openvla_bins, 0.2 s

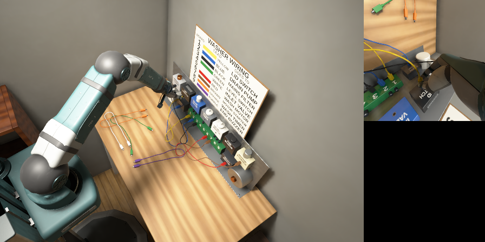R -16 -123 1270, 71 32 62, -50 -39 77, 0, tips 11 36 123, 16 56 125, 7 45 63. Base. Camera 1134, 7 -59 -80

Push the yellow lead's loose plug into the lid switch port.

129 128 128 132 131 132 1 128 128 128 128 128 128 128 128 128 128 128 128
